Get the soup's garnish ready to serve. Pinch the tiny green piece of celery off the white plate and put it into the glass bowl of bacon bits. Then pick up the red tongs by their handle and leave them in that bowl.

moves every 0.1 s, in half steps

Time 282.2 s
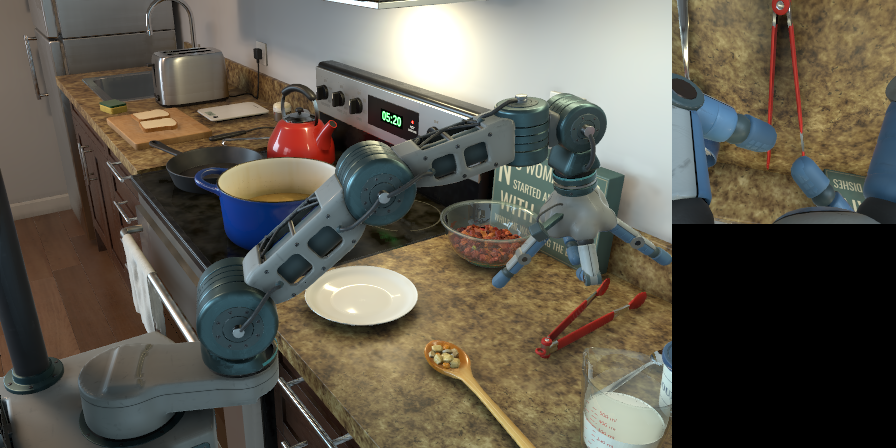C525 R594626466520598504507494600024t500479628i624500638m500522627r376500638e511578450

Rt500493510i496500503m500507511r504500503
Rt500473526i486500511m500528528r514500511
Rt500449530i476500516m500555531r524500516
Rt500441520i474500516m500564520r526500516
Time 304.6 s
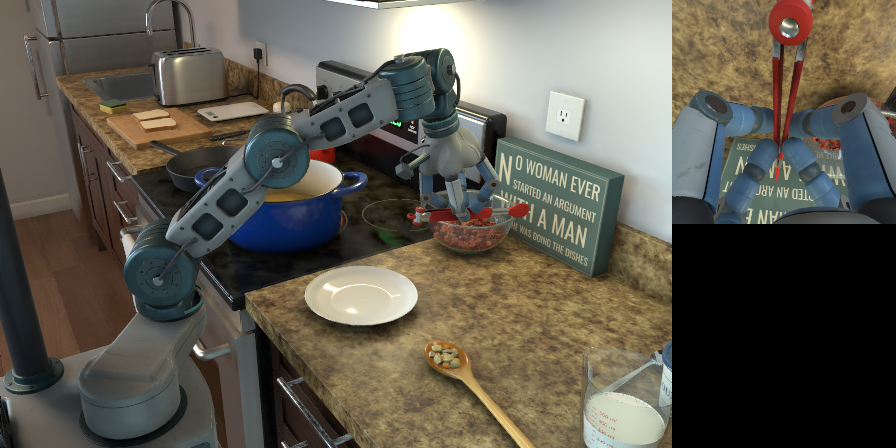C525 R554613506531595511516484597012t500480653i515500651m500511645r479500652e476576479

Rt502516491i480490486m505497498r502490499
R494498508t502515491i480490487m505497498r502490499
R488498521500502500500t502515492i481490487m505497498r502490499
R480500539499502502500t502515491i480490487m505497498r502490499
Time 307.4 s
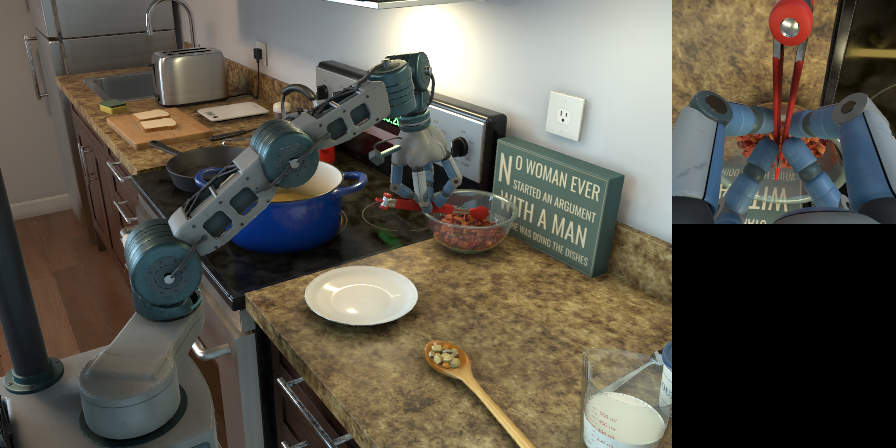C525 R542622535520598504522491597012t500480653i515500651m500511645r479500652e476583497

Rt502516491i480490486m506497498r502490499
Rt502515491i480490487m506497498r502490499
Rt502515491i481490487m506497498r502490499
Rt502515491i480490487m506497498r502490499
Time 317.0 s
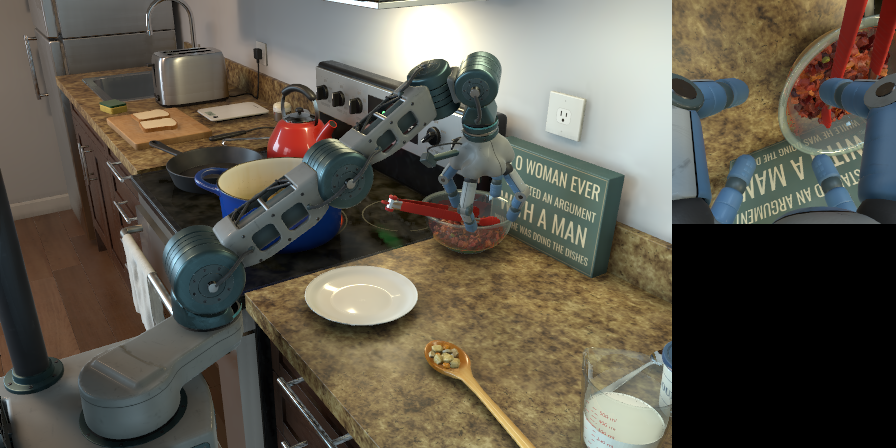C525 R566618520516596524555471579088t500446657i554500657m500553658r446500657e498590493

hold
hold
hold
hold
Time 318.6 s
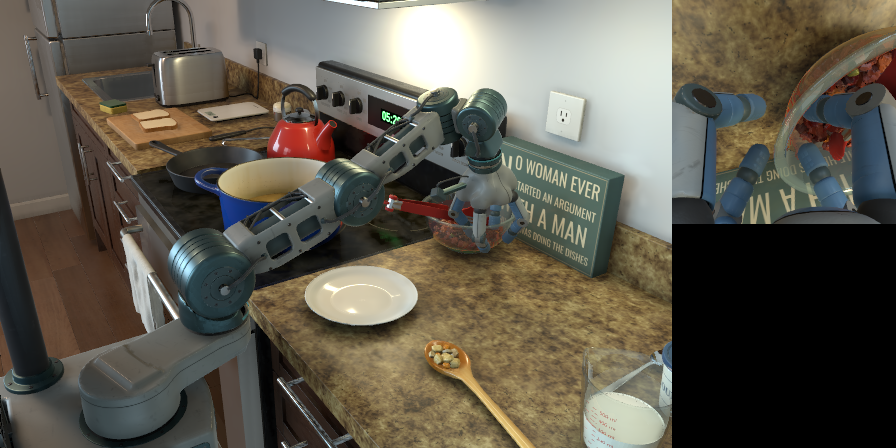C525 R571634525518596522542472586049t500465657i534500656m500533657r466500656e503600497

R500500500i502500501m500503501r498500501
hold
hold
hold
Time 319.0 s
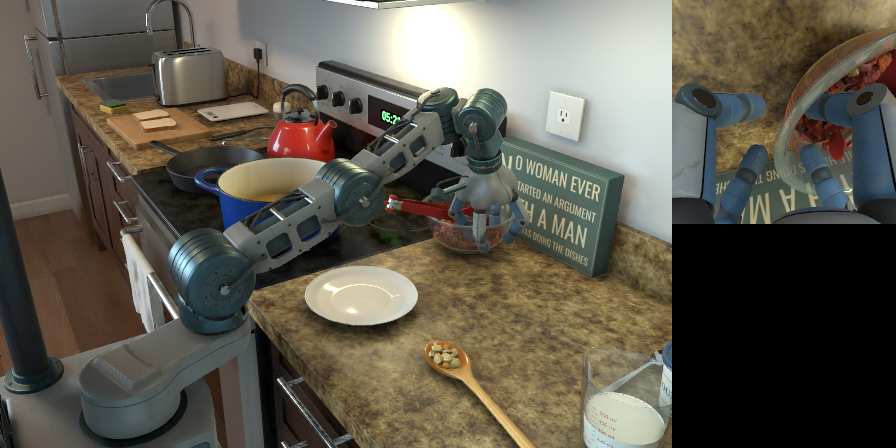C525 R571634525518596522542472586051t500465657i536500657m500535657r464500657e503600497

hold
hold
hold
hold
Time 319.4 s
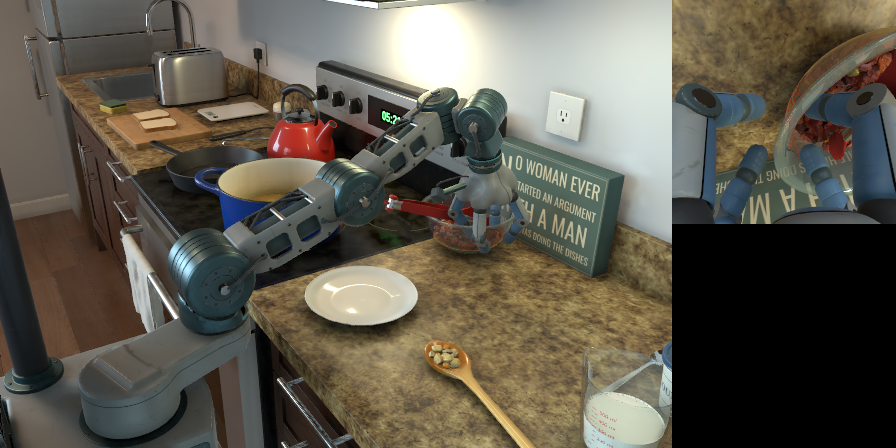C525 R571634525518596522542472586051t500465657i536500657m500535657r464500657e503600497

hold
hold
Rt500504500i496500500m500495500r505500500
hold
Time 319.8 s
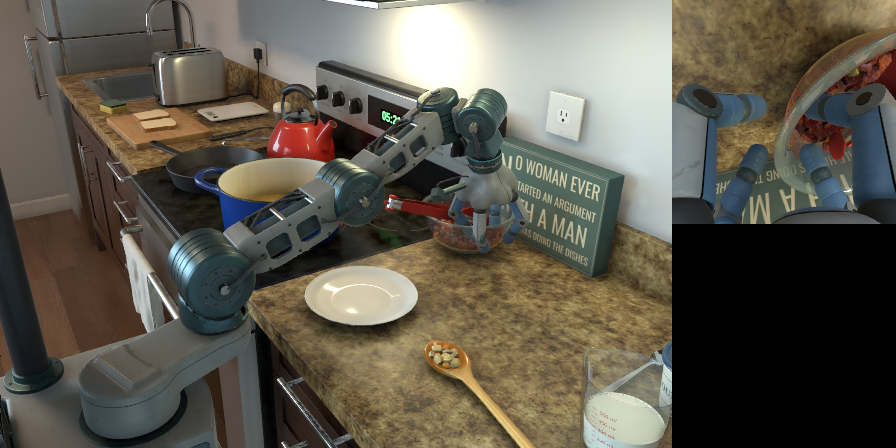C525 R571634525518596522542472586048t500467657i534500657m500533658r466500657e503600497

Rt500504500i496500500m500495500
Rt500504500i496500500m500495500r505500500
Rt500504500i496500500m500495500r505500500
Rt500504500i496500500m500495500
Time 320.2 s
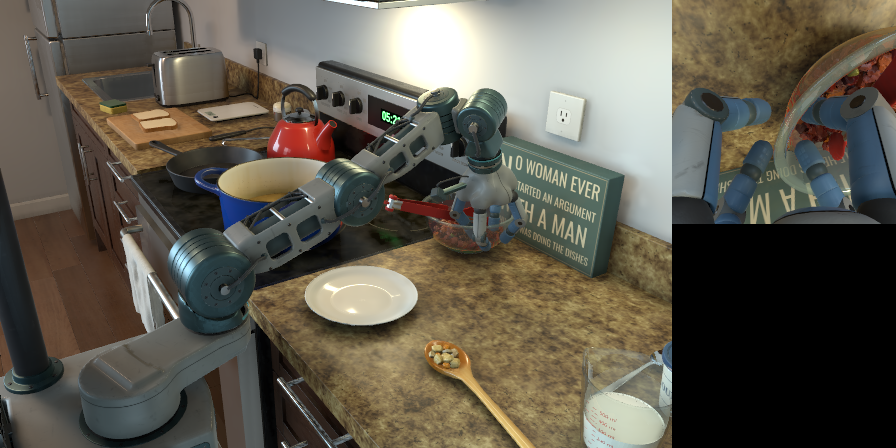C525 R571634525518596522542472586037t500472657i529500657m500527658r472500657e503600497

Rt500504500i496500500m500495500r505500500
Rt500504500i496500500m500495500r505500500
Rt500504500i496500500m500495500
Rt500504500i496500500m500495500r505500500
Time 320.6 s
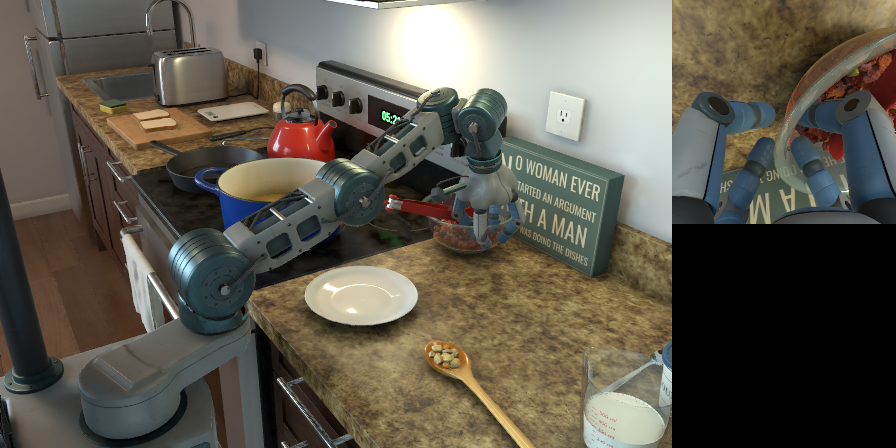C525 R571634525518596522542472586027t500476657i525500657m500522658r477500657e503600497

Rt500504500i496500500m500495500r505500500
Rt500505500i496500500m500495500r505500500
Rt500505500i496500500m500495500r505500500
Rt500505500i495500500m500499500r505500500
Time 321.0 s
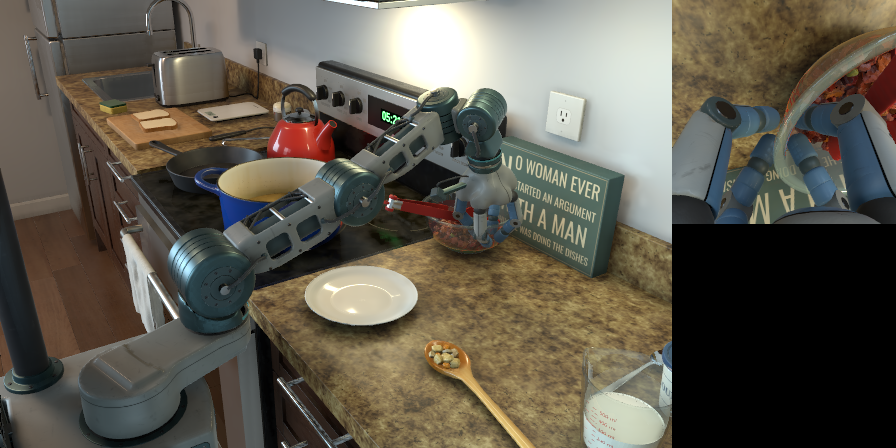C525 R571634525518596522542472586017t500482657i521500657m500518658r483500657e503600497

Rt500505500i495500500r505500500
Rt500505500i501500500m500501499r505500500
Rt500505500r505500500
Rt500505500r505500500
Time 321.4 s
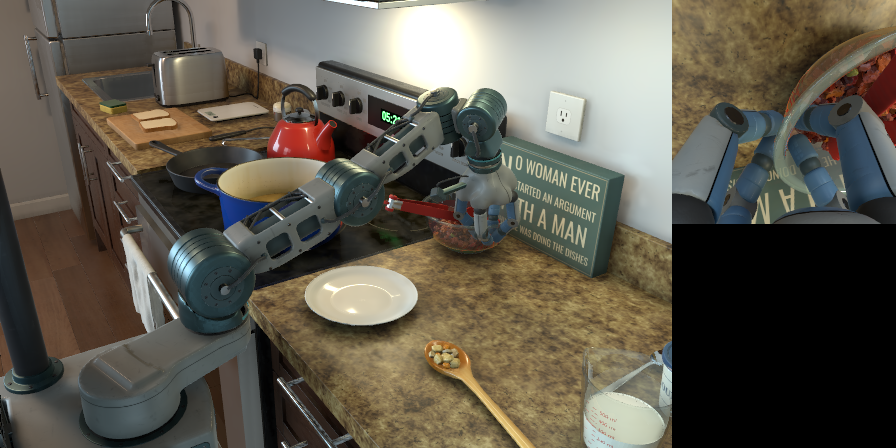C525 R571634525518596522542472586012t500488658i521500658m500519658r488500658e503600497

Rt500505500r505500500
Rr506500500
Rt500504498i495500498m500495498r506500497
Rt500509494i487500494m500487494r513500491
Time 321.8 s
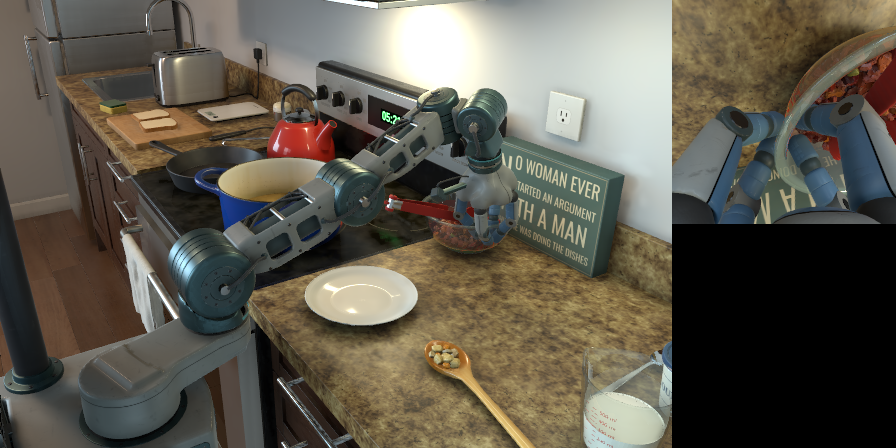C525 R571634525518596522542472586010t500489658i521500657m500518657r489500659e503600497

Rt500513491i479500489m500480489r521500485
Rt500514491i480500489m500480489r522500485
Rt500512493i486500493m500485492r518500489
Rt500513493i485500492m500484491r520500488
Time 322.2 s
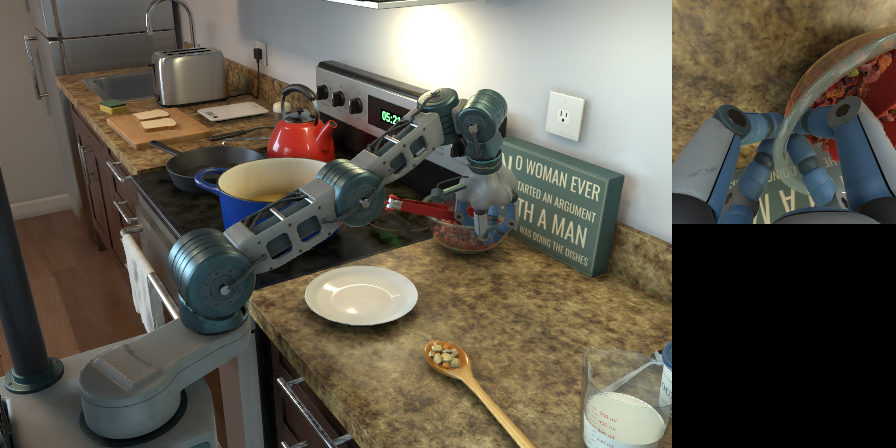C525 R571635525518596522542472586007t500490657i517500656m500515656r490500657e503601497

Rt500513492i484500491m500483490r521500486
Rm499483490
Rm499483490
Rm499483491r521500487
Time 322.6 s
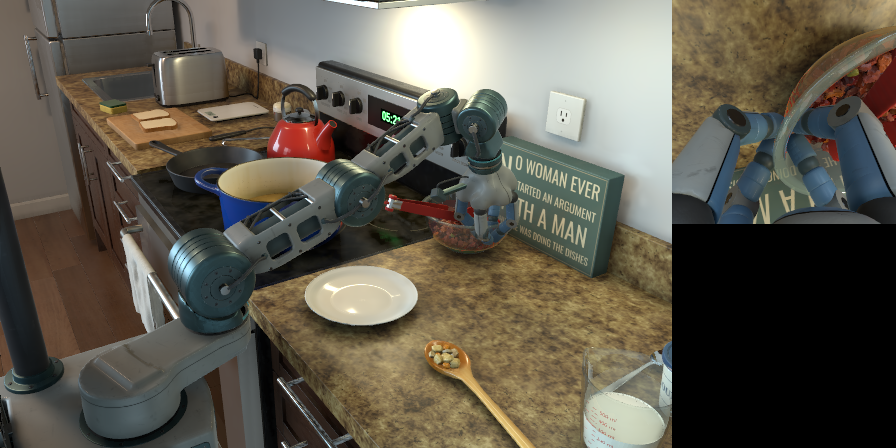C525 R571635525518596522542472586007t500490657i517500656m500515656r491500657e503601497

Ri484500492m499483491r520500488
Rm499483491
Rm498483491
Rm498483490
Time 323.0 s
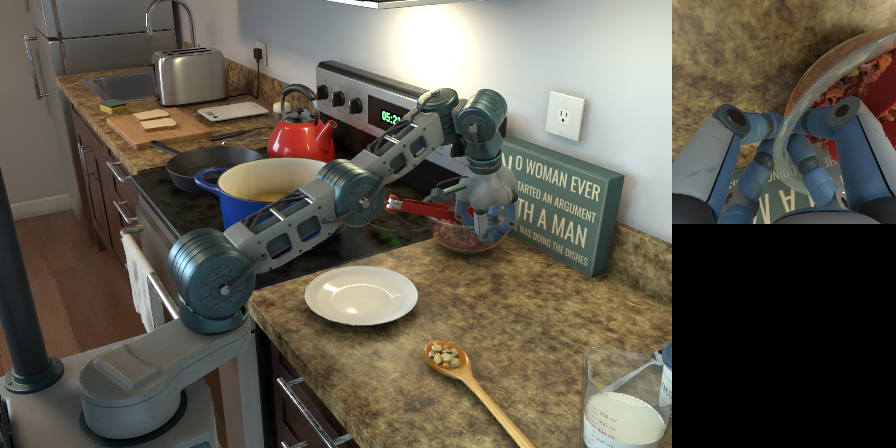C525 R571634525518596522542472586007t500490657i517500656m500515656r490500657e503601497

Rm498483490
Rm498483490
Rm498483490
Rm498483490
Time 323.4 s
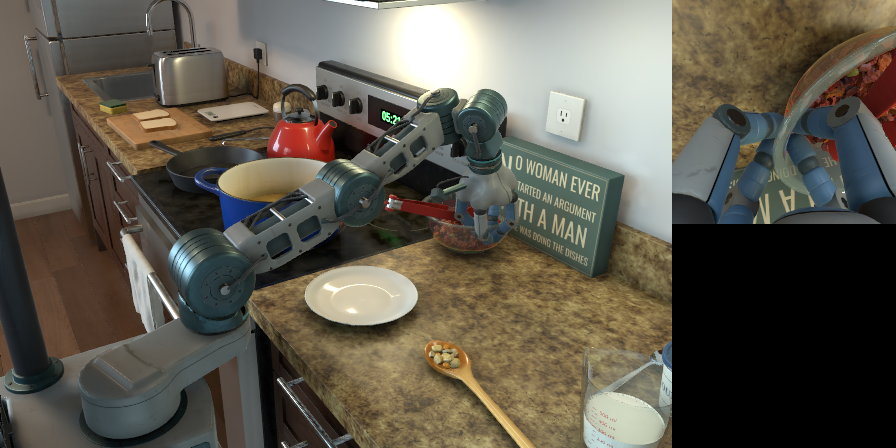C525 R571634525518596522542472586007t500490657i517500656m500515656r490500657e503601497

Rm497483490
Rm497483490
Rm497483490
Rm497483490
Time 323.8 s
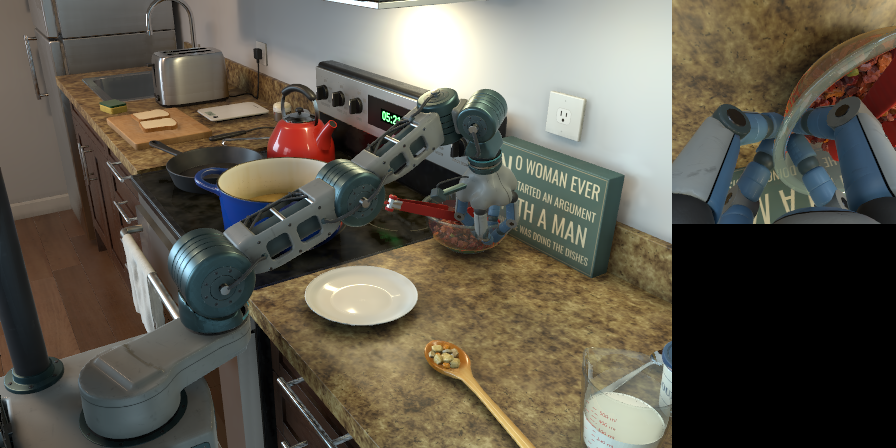C525 R571634525518596522542472586007t500490657i517500656m500515656r490500657e503601497

Rm497483490
Rm496483490
Rm496483490
Rm496483490
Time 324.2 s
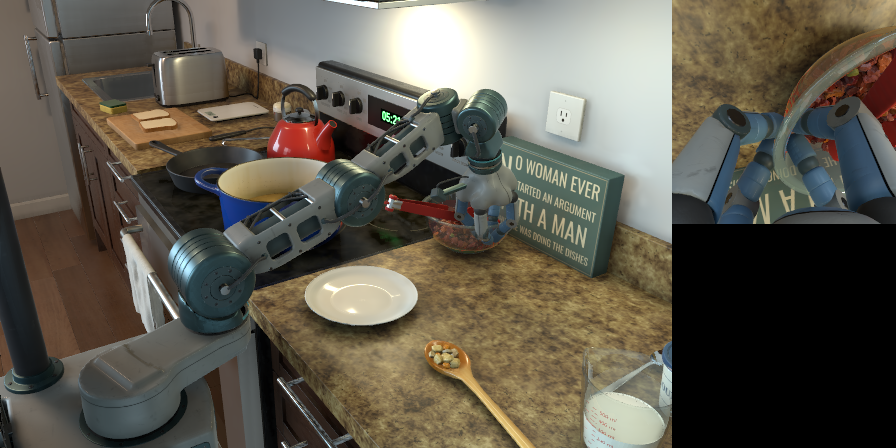C525 R571634525518596522542472586007t500490657i517500656m500515656r490500657e503601497

Rm496483490
Ri484499492m496483490r520499488
Ri484499492m495483490r520499488
Ri484499492m495483490r520499488
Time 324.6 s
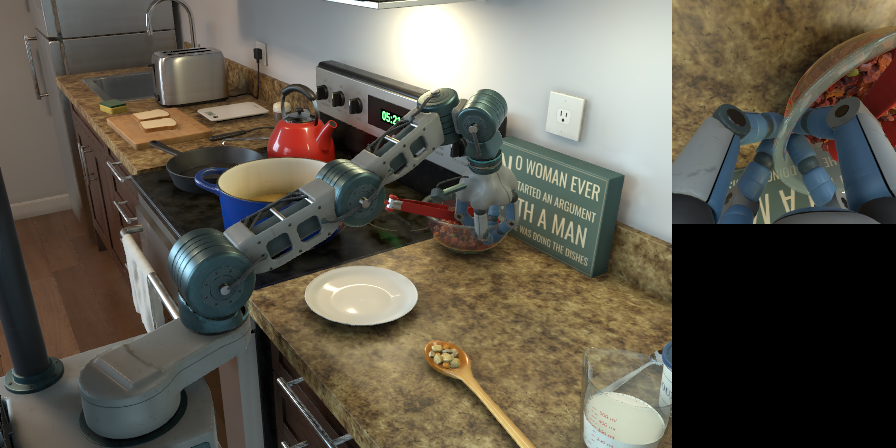C525 R571634525518596522542472586007t500490657i516500656m500515656r490500657e503601497

Ri484499491m495483490r520499487
Ri484499491m495483490r520499487
Ri484499492m494483490r520499488
Ri484499492m494483490r520499488
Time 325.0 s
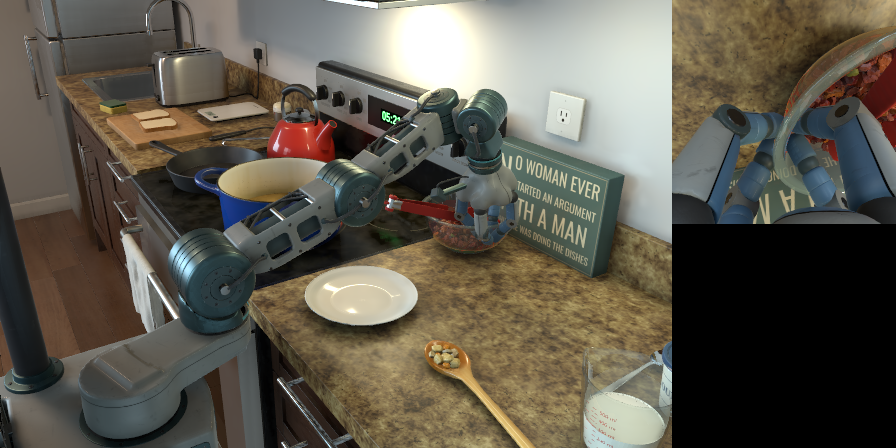C525 R571634525518596522542472586007t500490657i516500656m500515656r490500657e503601497

Ri484499492m494483490r520499488
Ri484499492m494483490r520499488
Ri484499491m494483490r520499488
Ri484499491m493483490r520499488
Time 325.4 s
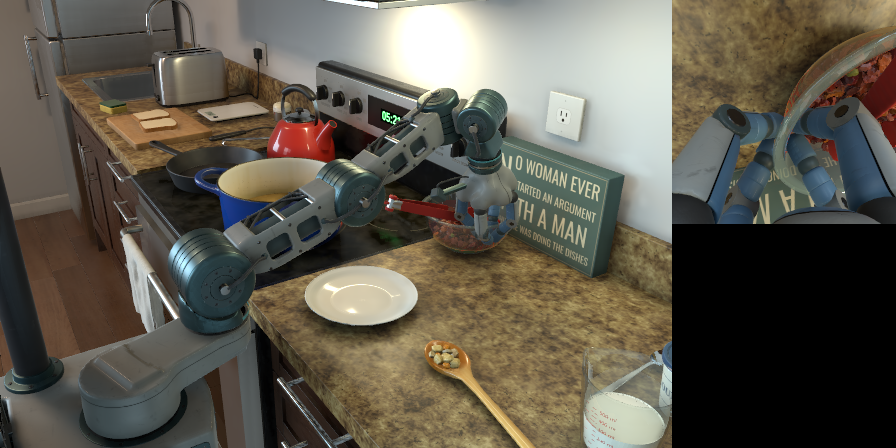C525 R571634525518596522542472586007t500490657i516500656m500515656r490500657e503601497

Ri484499491m493483490r520499488
Ri485499492m493483490r520499488
Ri485499492m493483490r520499488
Ri485499492m493483490r520499488
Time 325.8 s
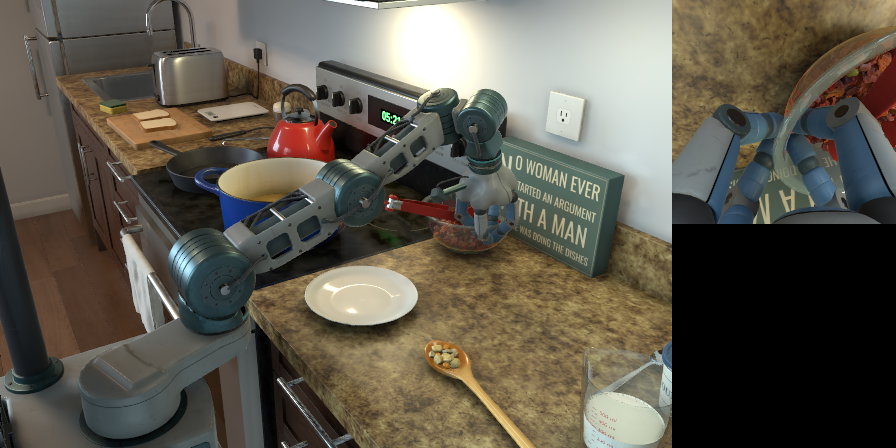C525 R571634525518596522542472586007t500490657i516500656m500515656r490500657e503601497

Ri485499492m493483490r520499488
Ri485499492m492483490r520499488
Ri485499492m492483490r520499488
Ri485499492m492483490r520499488
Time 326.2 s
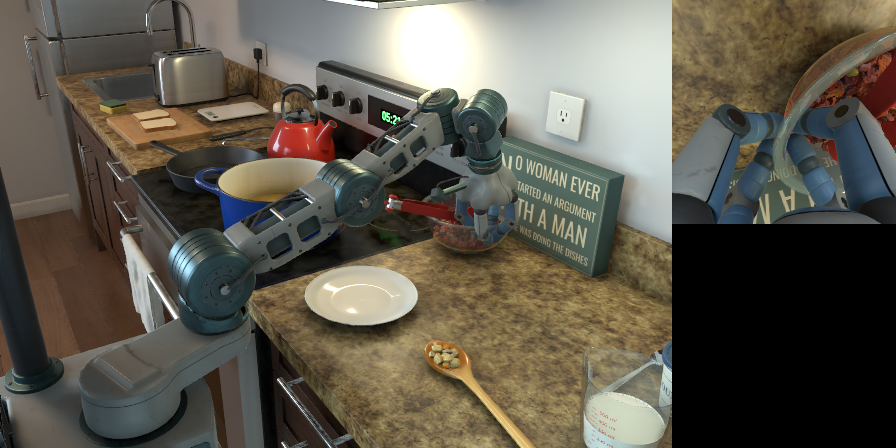C525 R571634525518596522542472586007t500490657i516500656m500515656r490500657e503601497

Ri485499492m492483490r520499488
Ri485499492m492483490r520499488
Ri485499492m492483490r520499488
Ri485499492m492483490r520499488
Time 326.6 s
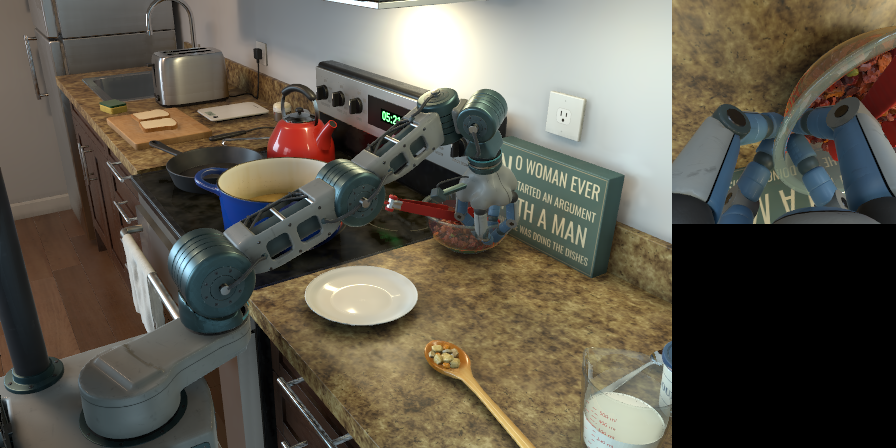C525 R571634525518596522542472586007t500490657i516500656m500515656r490500657e503601497

Ri485499492m491483490r520499488
Ri485499492m491483490r520499488
Ri486499492m491483490r520499488
Ri486499492m491483490r520499488
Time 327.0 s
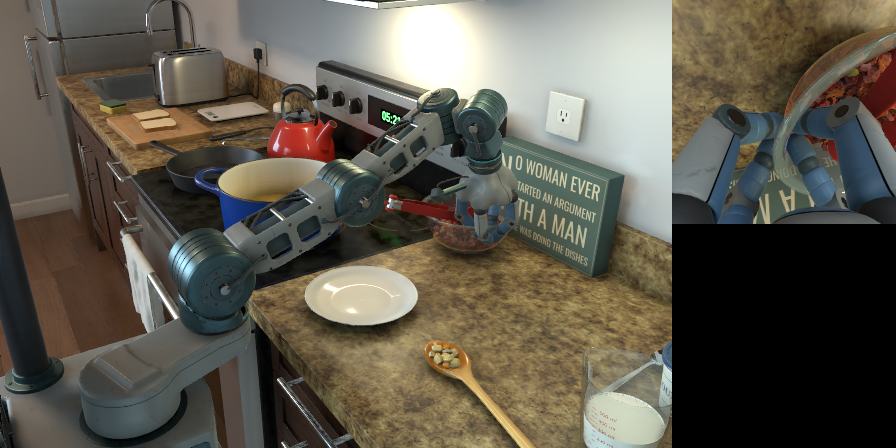C525 R571634525518596522542472586007t500490657i516500656m500515656r490500657e503601497

R501498498i486499492m491483490r520499488
R502496495i486499492m491483490r520499488
R505496489i486499493m491483490r520499488
R506496485t500512493i487499493m491485491r518499489e507492490
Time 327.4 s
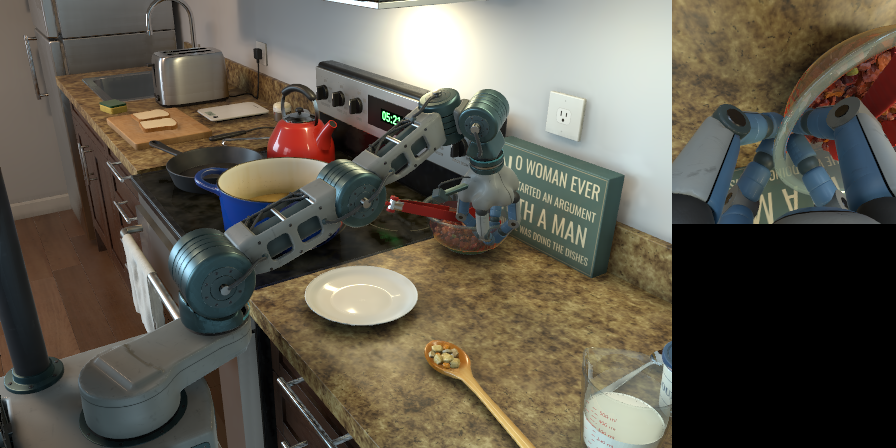C525 R572634524518596522542472586007t500490657i516500656m500515656r490500657e504601496

R508498482t500510495i492499496m493489494r514499492e510492487
R510498478i492499496m493489494r514499492e508494486
R511498476i491499496m493489494r514499492e508498486
R511496476i491499496m493489494r515499491e508498486
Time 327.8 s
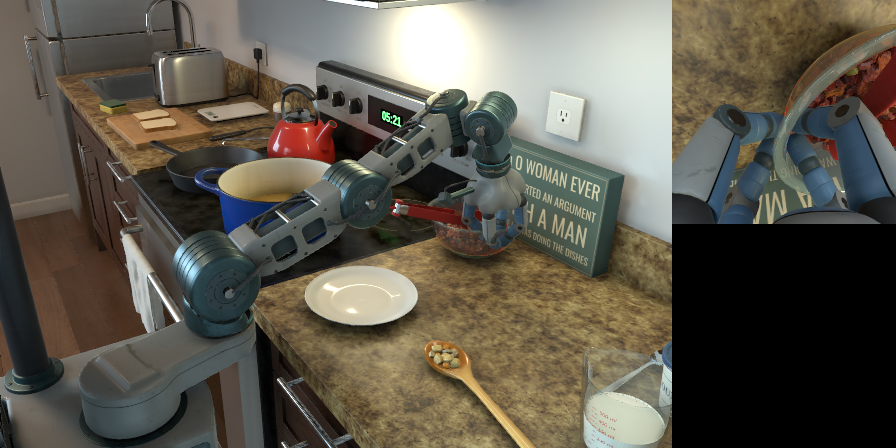C525 R574634519518596522542472586007t500489657i517500656m500516656r490500657e506600494

R513498475i491499496m493489494r516499491e509498484
R513498475i491499496m493489494r516499491e509498484
R511498474i491499496m493488494r516499491e512496483
R511498476i491499496m493488494r516499491e512496483
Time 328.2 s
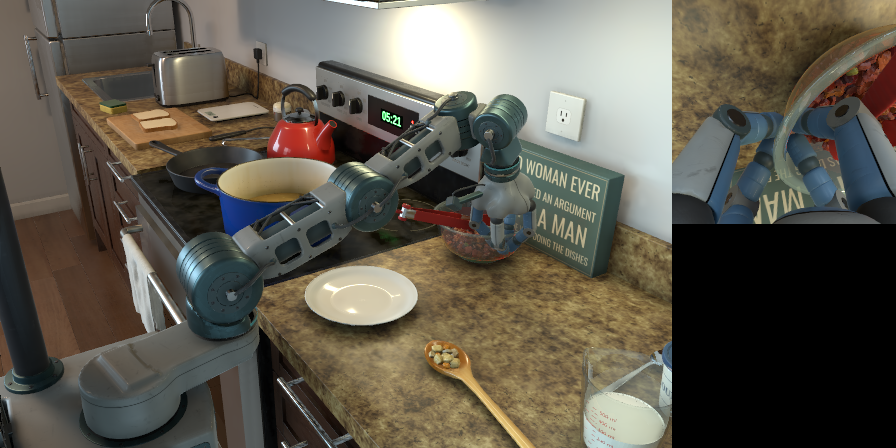C525 R577634514518596522542472586007t500489657i517500656m500516656r490500657e508600490

R511498476i491499495m493489494r516499490
R511496481i491499495m493489494r516499490
R508496482i491499495m493489494r516499490
R506498487i491499496m493488494r516499491
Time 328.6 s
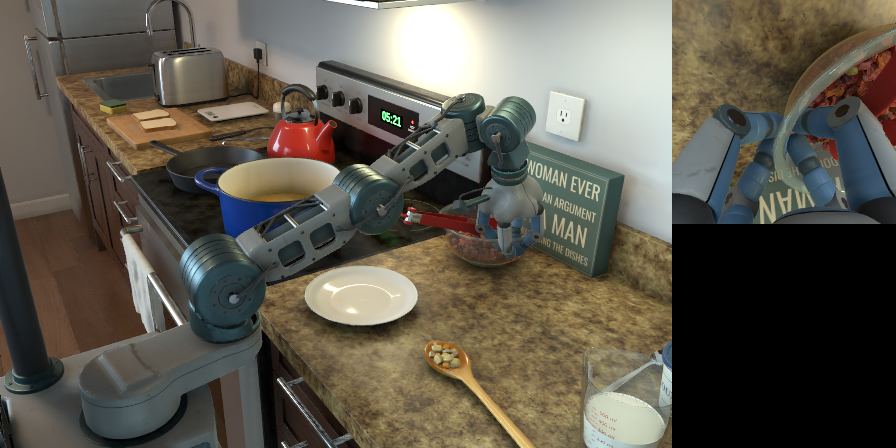C525 R579634511518596522542472586007t500489657i517500656m500516656r490500657e510600487

R504498491i491499496m493488494r516499491
Ri491498496m493488494r516499491
Ri491498496m493489494r516499491
Ri491498496m493488494r516498491
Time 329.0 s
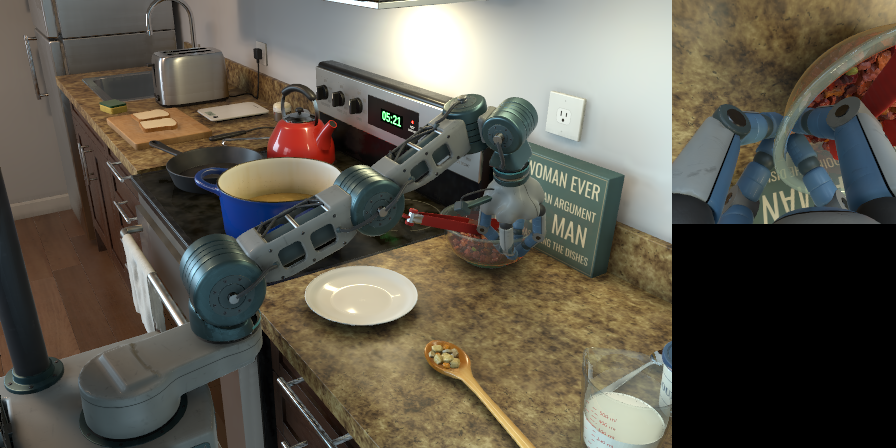C525 R579634510518596522542472586007t500489657i517500656m500516656r490500657e510600487

Ri491498496m493488494r516498491
Ri491498496m493488494r516498491
Ri491498496m493488494r516498491
R499496497i491498496m493488494r516498491
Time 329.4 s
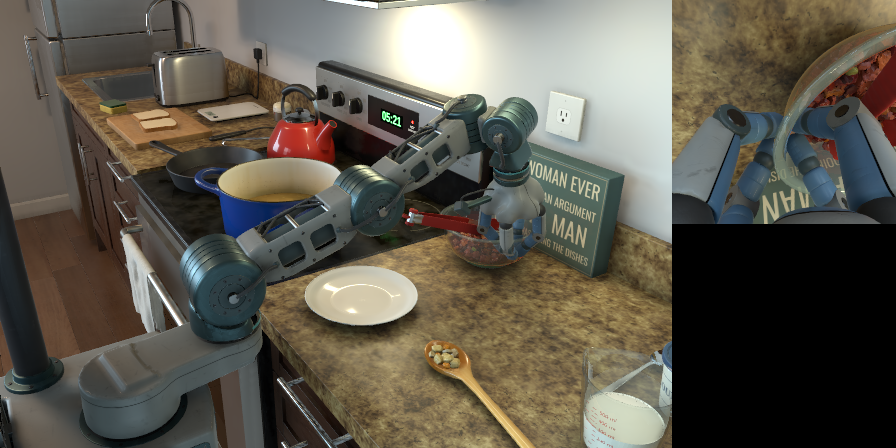C525 R579634510518596522542472586007t500489657i517500656m500516656r490500657e510600487

Ri491498496m493488494r516498491
Ri491498495m493488494r516498490
R501496498i491498495m493489494r516498490
Ri491498495m493489494r516498491
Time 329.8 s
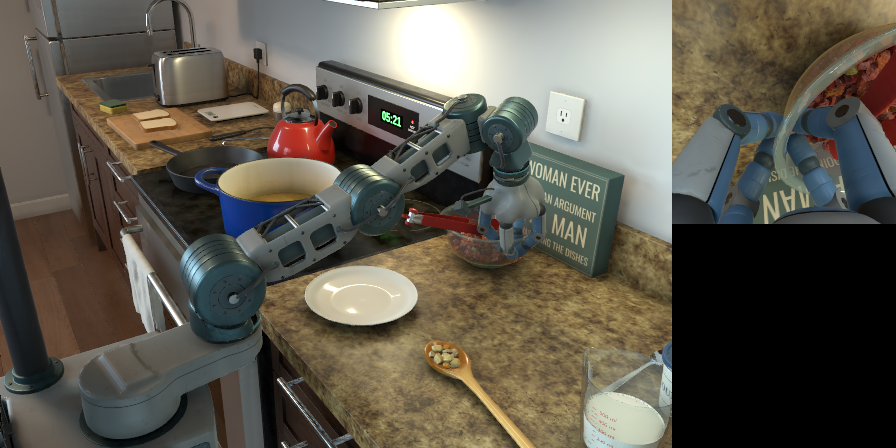C525 R579634509518596522542472586008t500489657i517500656m500516656r490500657e510600487

Ri491498496m493489494r516498491
Ri491498496m493488494r516498491
Ri491498496m493488494r516498491
Ri491498496m493489494r516498491
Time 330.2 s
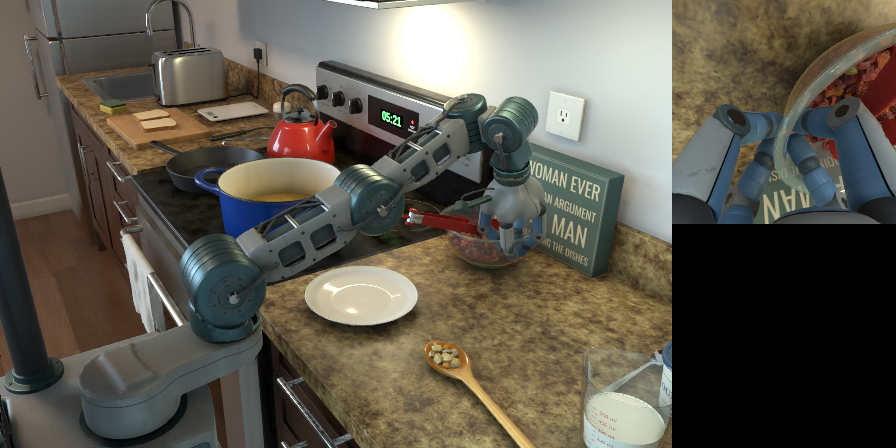C525 R579634509518596522542472586007t500489657i517500656m500516656r490500657e510600487

Ri491498496m493489494r516498491
Ri491498496m493489494r516498491
Ri491498495m493489494r516498491
Ri491498495m493489494r516498491
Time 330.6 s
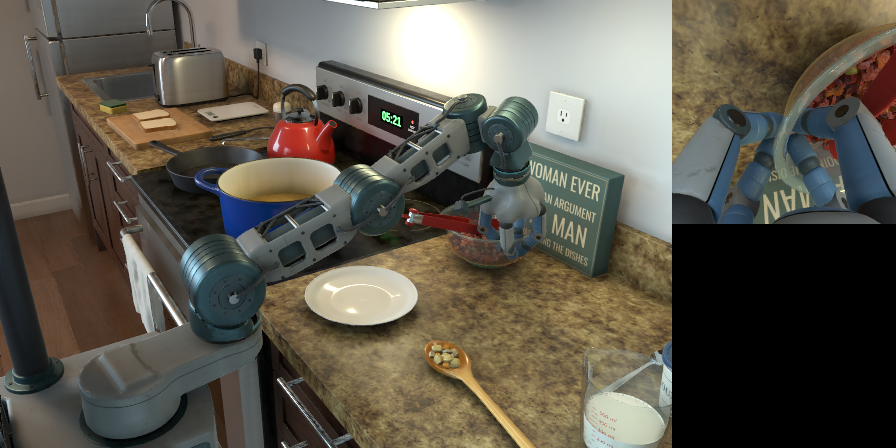C525 R579634509518596522542472586008t500489657i517500656m500516656r490500657e510600487

Ri491498495m493489494r516498491
Ri491498496m493489494r516498491
Ri491498496m493489494r516498491
Ri491498496m493489494r516498491
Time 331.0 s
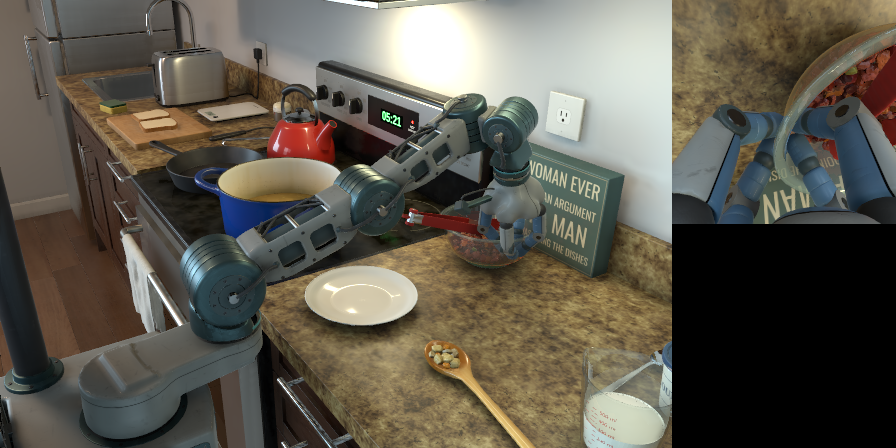C525 R579634509518596522542472586008t500489657i517500656m500516656r490500657e510600487

Ri491498496m493489494r516498491
Ri491498496m493489494r516498491
Ri491498496m493489494r516498491
Ri491498495m493489494r516498491
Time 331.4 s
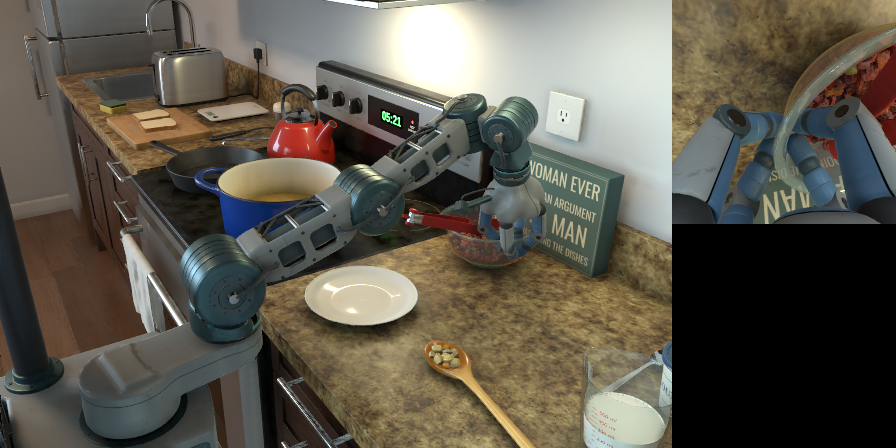C525 R579634509518596522542472586008t500489657i517500656m500516656r490500657e510600487

Ri491498495m493489494r516498491
Ri491498495m493489494r516498491
Ri491498496m493489494r516498491
Ri491498496m493489494r516498491
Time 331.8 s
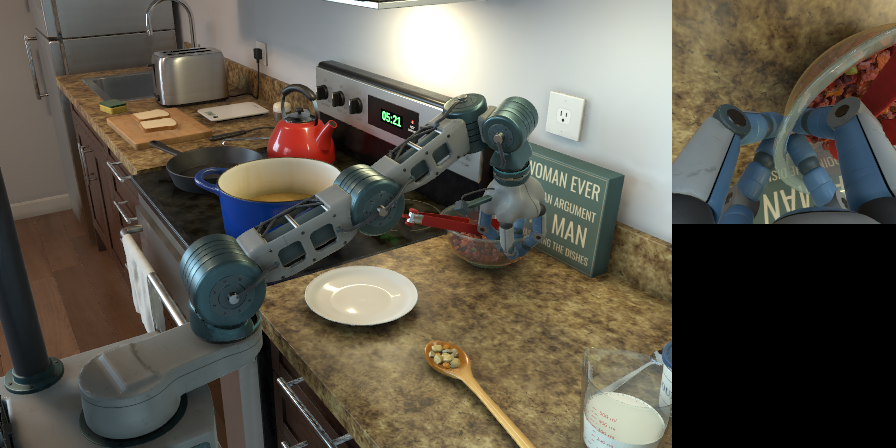C525 R579634509518596522542472586008t500489657i517500656m500516656r490500657e510600487

Ri491498496m493489494r516498491
Ri491498496m493489494r516498491
Ri491498496m493489494r516498491
Ri491498495m493489494r516498491
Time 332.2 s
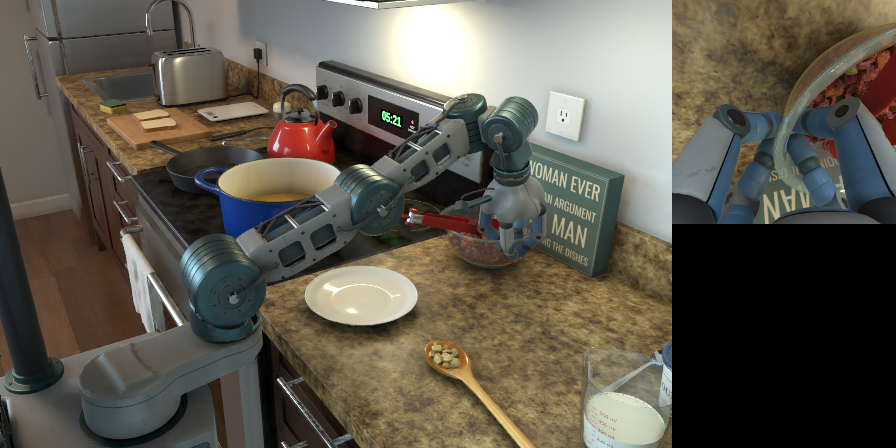C525 R579634509518596522542472586008t500489657i517500656m500516656r490500657e510600487

Ri491498495m493489494r516498491
Ri491498495m493489494r516498491
Ri491498496m493489494r516498491
Ri491498496m493489494r516498491
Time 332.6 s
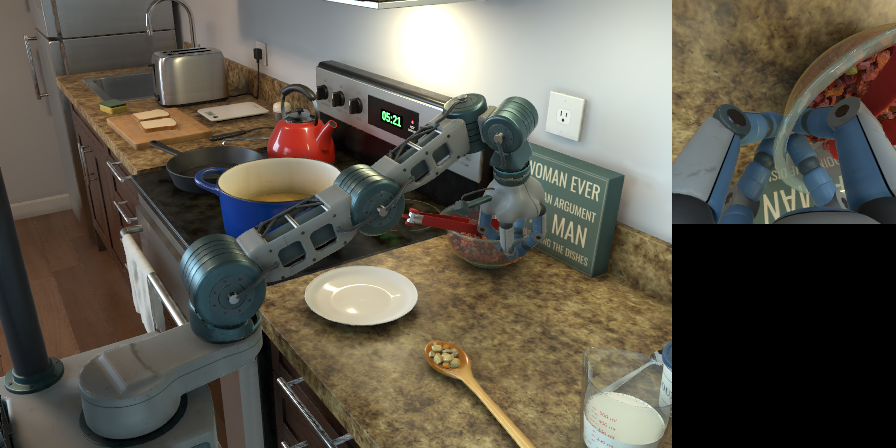C525 R579634509518596522542472586008t500489657i517500656m500516656r490500657e510600487

Ri491498496m493489494r516498491
Ri491498496m493489494r516498491
Ri491498496m493489494r516498491
Ri491498495m493489494r516498490
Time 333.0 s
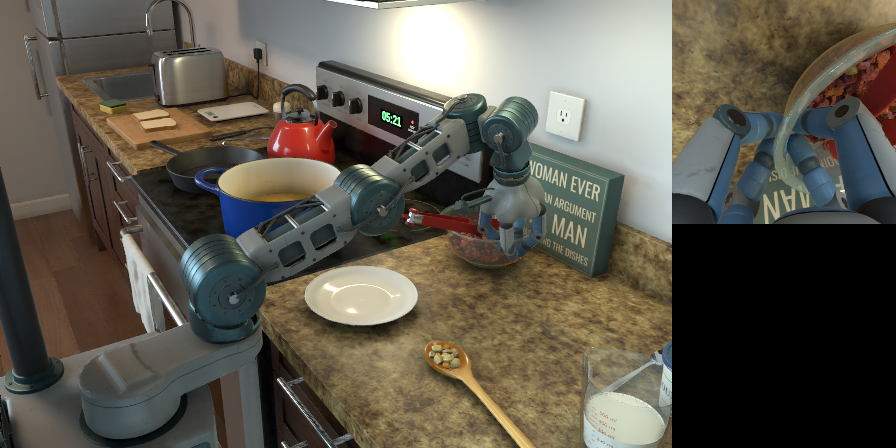C525 R579634509518596522542472586008t500489657i517500656m500516656r490500657e510600487

Ri491498495m493489494r516498491
Ri491498495m493489494r516498491
Ri491498496m493489494r516498491
Ri491498496m493489494r516498491
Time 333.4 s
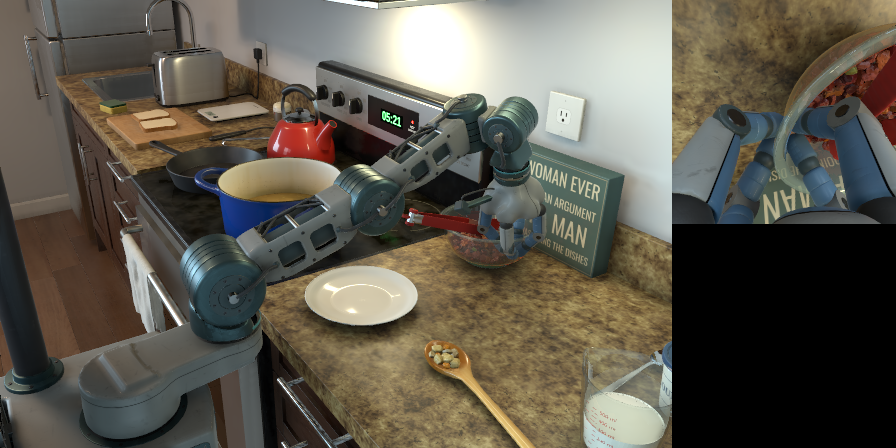C525 R579634509518596522542472586008t500489657i517500656m500516656r490500657e510600487

Ri491498496m493489494r516498491
Ri491498496m493489494r516498491
Ri491498495m493489494r516498490
Ri491498495m493489494r516498490
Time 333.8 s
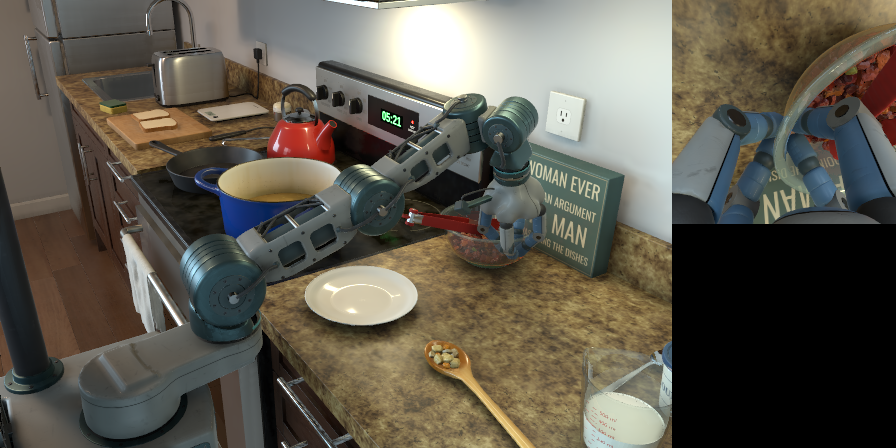C525 R579634509518596522542472586008t500489657i517500656m500516656r490500657e510600487

Ri491498495m493489494r516498490
Ri491498496m493489494r516498491
Ri491498496m493489494r516498491
Ri491498496m493489494r516498491
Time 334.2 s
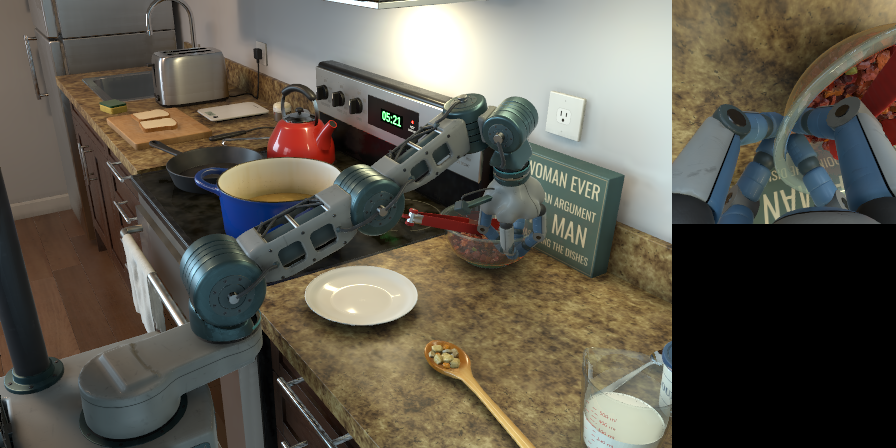C525 R579634509518596522542472586008t500489657i517500656m500516656r490500657e510600487

Ri491498496m493489494r516498491
Ri491498496m493489495r516498491
Ri491498496m493489495r516498491
Rt500507497i494499497m497492496r511499494
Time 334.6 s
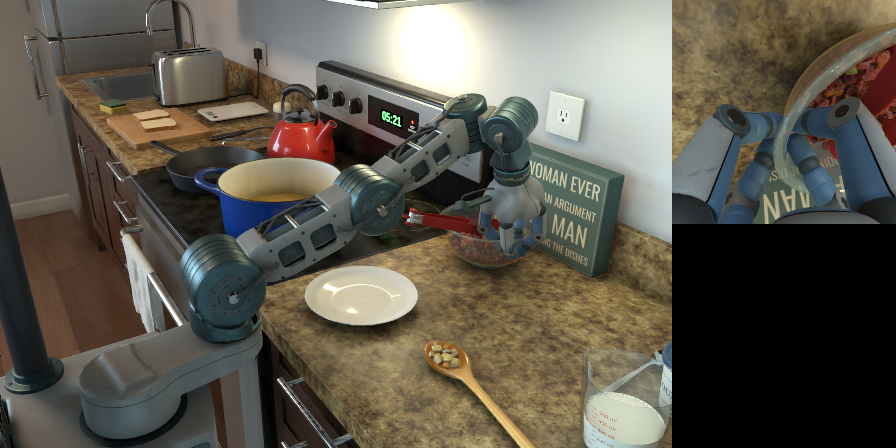C525 R579634509518596522542472586008t500489657i517500656m500516656r490500657e510600487

Rt500502499i498500499m499498499r503500498
Rt500499500i501500500m500501500r499500500
Rt500497500i503500500m500503500r497500500
Rt500494500i506500500m500505500r494500500
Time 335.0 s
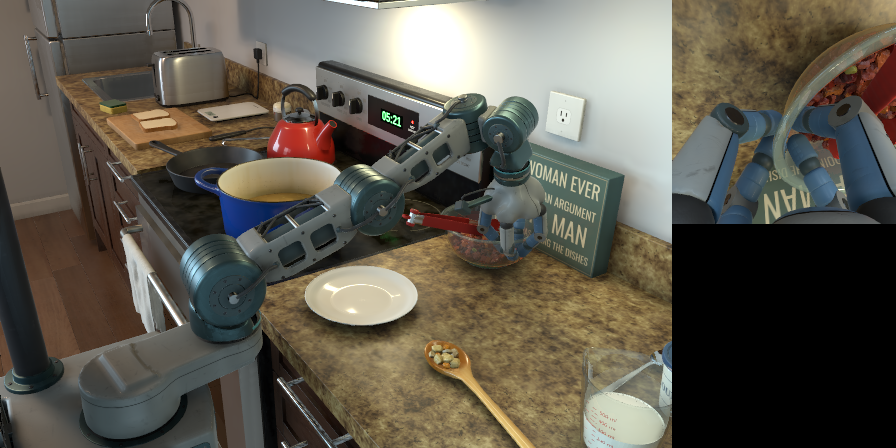C525 R579634509518596522542472586012t500487658i518500657m500517657r488500658e510600486

Rt500482499i520500500m500520500r478500499
Rt500476499i525500500m500523500r474500499
Rt500482500i516500501m500515501r481500500
Ri503500500m500505500
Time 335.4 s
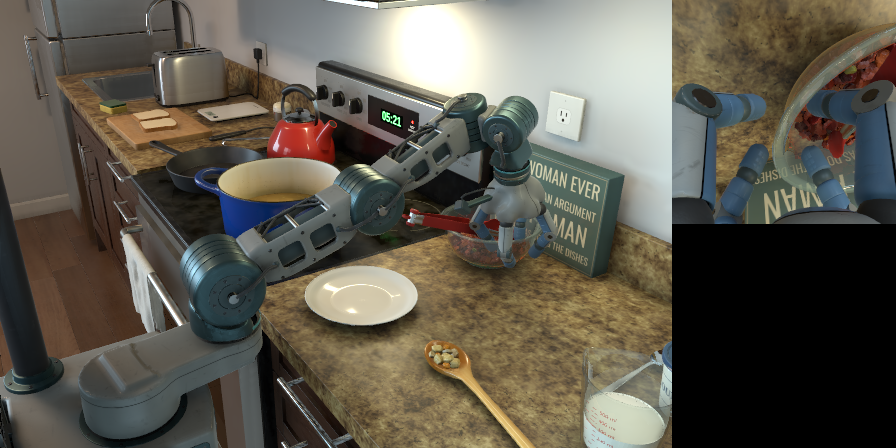C525 R579634509518596522542472586055t500464657i540500657m500538657r464500658e510599486

Rr498500500
R498498499i497500500m500499500
R496490498
R495478496
